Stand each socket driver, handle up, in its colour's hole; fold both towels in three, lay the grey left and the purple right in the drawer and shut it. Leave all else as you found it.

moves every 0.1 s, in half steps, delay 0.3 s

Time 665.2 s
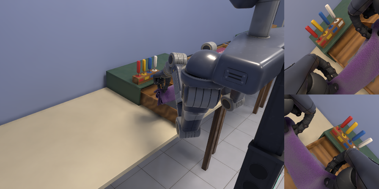C529 R568633545500600500412500548011t516532624i525557626m507558626r490543556l478542551e631640504 L537634516500600500545500411009t514467624i524444626m506443625r490457556l478458551e559636439

B500435500
B500436500
B499438500
B499440500
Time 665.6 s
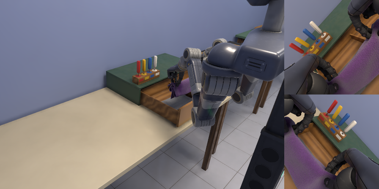C529 R591633567500600500412500548011t516532624i525557626m507558626r490543556l478542551e652640525 L561634539500600500545500411009t514467624i524444626m506443625r490457556l478458551e579636459

B499443499
B499446499
B499449500
B499453500
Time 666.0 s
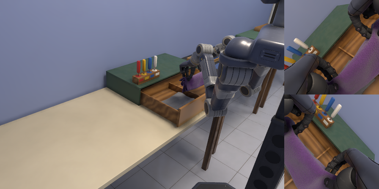C529 R611633586500600500412500548011t516532624i525557626m507558626r490543556l478542551e671640543 L580634558500600500545500411009t514467624i524444626m506443625r490457556l478458551e599636478

B499458500
B500463500
R497498495 B500468500
B500474500
